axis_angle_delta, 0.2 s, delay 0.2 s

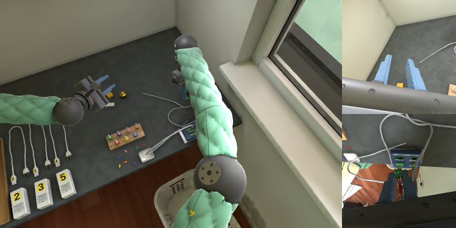R 977 -191 943, -38 -16 -91, 76 -61 -21, 15. L 878 94 1056, 90 -11 -41, -38 -65 -66, 30. Camera 469 -287 1722, 45 15 -88, 29 -96 -2

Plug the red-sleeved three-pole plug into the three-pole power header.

right position: -1.4 -4.7 -5.8; rotation: -0.87 -0.03 -0.49 12.9; gripper: 0.0
left position: 0.0 8.1 0.7; rotation: 0.84 0.17 0.51 0.1
